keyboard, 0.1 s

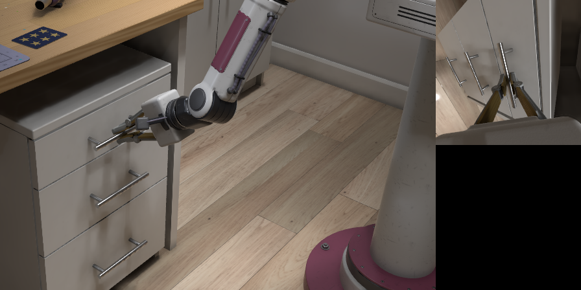R -153 769 1267, -67 57 48, -47 -82 33, 11. Camera 1285, 4 53 85, 100 -7 0

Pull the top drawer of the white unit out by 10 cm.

> d4 s3 x10
